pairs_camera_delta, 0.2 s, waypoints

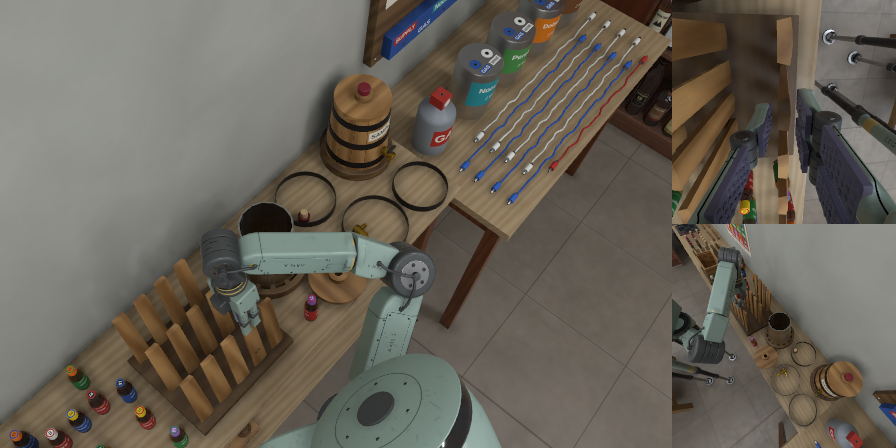R -189 196 1375, 6 58 81, 76 49 -41, 21. Base. Camera 1496, 6 -50 -86

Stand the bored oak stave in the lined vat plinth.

position x=+2 y=+12 z=+15 rotation rx=+0.1 ry=-0.4 rz=+0.2 | base forward=+0 left=+0 turn_left=+0.0
